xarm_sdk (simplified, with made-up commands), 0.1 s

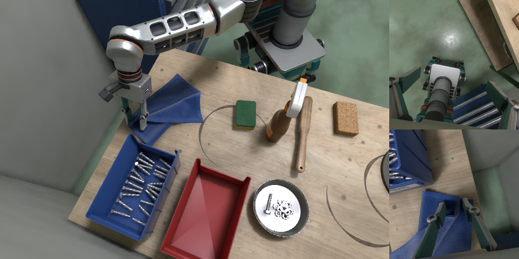R 402 -947 37, 23 -25 -94, -73 -69 0, 40. L 417 -39 251, 0 0 -100, 0 -100 0, 144. Camera 782 -880 709, -37 13 -92, 40 91 -3
right.set_servo_cartesian([402.1, -946.6, 36.5, 180.0, -19.9, -46.5])
right.set_gripper_position(237)
left.set_servo_cartesian([417.3, -39.0, 251.0, 179.9, 0.0, 0.1])
left.set_gripper_position(850)

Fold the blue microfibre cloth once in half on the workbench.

right.set_servo_cartesian([404.8, -941.6, 74.5, 180.6, -19.8, -48.7])
left.set_servo_cartesian([417.3, -38.9, 251.0, 179.9, 0.0, 0.1])
